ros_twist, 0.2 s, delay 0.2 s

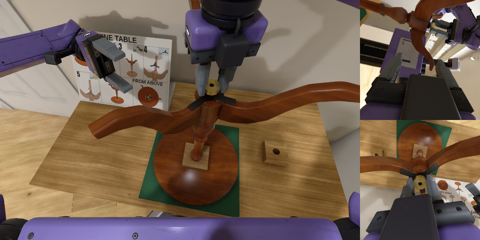R 342 -59 405, 0 -1 -100, -19 98 -1, 31. L 421 134 362, -66 -75 2, 8 -5 100, 80. Base. Head 0 58. Camera 120 -1 639, 53 0 -85, 0 -100 0

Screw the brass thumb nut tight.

right_twist: {linear: {x: 0.002, y: 0.000, z: -0.002}, angular: {x: 0.00, y: -0.01, z: -2.14}}
right_gripper: {position: 0.000}
left_twist: {linear: {x: 0.000, y: 0.000, z: 0.000}, angular: {x: 0.00, y: 0.00, z: 0.00}}
left_gripper: {position: 0.080}
cmd_vel: {linear: {x: 0.000, y: 0.000}, angular: {z: 0.00}}
head: {pan: 0.00, tilt: 0.00}
